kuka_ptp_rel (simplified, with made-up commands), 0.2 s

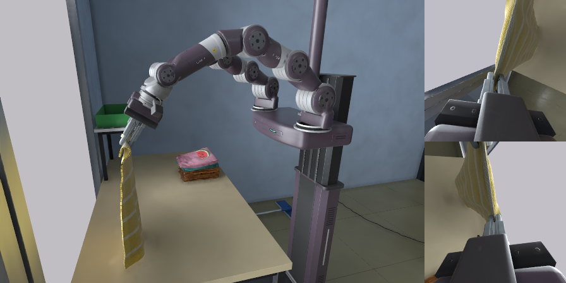R joints -22 61 -4 52 -4 37 -68, 700 65 414, 54 18 -82, 84 -1 55, 4. L joints 2 46 6 64 1 30 -93, 705 215 414, 55 1 -83, -83 0 -55, 11. Torso joints 890. Base. Camera 665 966 639, -26 -92 -30, -96 28 0

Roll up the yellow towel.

R: PTP_REL {A1 -0.27, A2 -2.92, A3 1.63, A4 4.30, A5 -0.03, A6 -2.48, A7 0.55}
R: GRIP(4.8)
L: PTP_REL {A1 0.07, A2 -2.41, A3 1.51, A4 3.33, A5 -0.08, A6 -1.90, A7 -0.08}
L: GRIP(8.2)
